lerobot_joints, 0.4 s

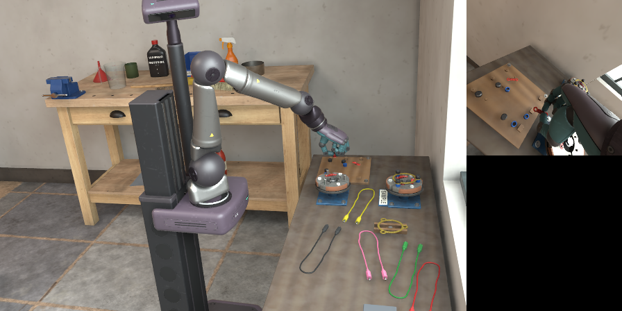R joints 37 13 73 117 -42 31 54, 440 215 93, -7 8 -99, 98 19 -5, 0, tips 18 36 106, 19 55 108, 7 45 63, -10 42 56, -22 42 51. Torso joints 571. Base. Camera 662 -1427 829, -31 87 -39, 95 29 -10
{"j1.pos": 36.6, "j2.pos": 12.8, "j3.pos": 73.0, "j4.pos": 116.7, "j5.pos": -41.6, "j6.pos": 31.2, "j7.pos": 54.0, "grip.pos": 0, "thumb_x.pos": 18.0, "thumb_y.pos": 36.0, "thumb_z.pos": 106.3, "index_x.pos": 19.4, "index_y.pos": 54.7, "index_z.pos": 108.1, "middle_x.pos": 6.7, "middle_y.pos": 45.1, "middle_z.pos": 62.7, "ring_x.pos": -9.7, "ring_y.pos": 41.8, "ring_z.pos": 56.1, "little_x.pos": -21.9, "little_y.pos": 41.8, "little_z.pos": 50.8, "t1.pos": 570.9, "forward.pos": 0.0, "left.pos": 0.0, "turn_left.pos": 0.0}

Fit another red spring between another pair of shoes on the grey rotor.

{"j1.pos": 49.3, "j2.pos": 3.1, "j3.pos": 68.7, "j4.pos": 123.6, "j5.pos": -39.5, "j6.pos": 23.4, "j7.pos": 66.7, "grip.pos": 0, "thumb_x.pos": 18.1, "thumb_y.pos": 42.6, "thumb_z.pos": 103.2, "index_x.pos": 20.2, "index_y.pos": 49.1, "index_z.pos": 104.9, "middle_x.pos": 6.7, "middle_y.pos": 44.3, "middle_z.pos": 63.1, "ring_x.pos": -10.7, "ring_y.pos": 43.7, "ring_z.pos": 56.1, "little_x.pos": -21.5, "little_y.pos": 41.9, "little_z.pos": 50.6, "t1.pos": 570.6, "forward.pos": 0.0, "left.pos": 0.1, "turn_left.pos": 0.0}
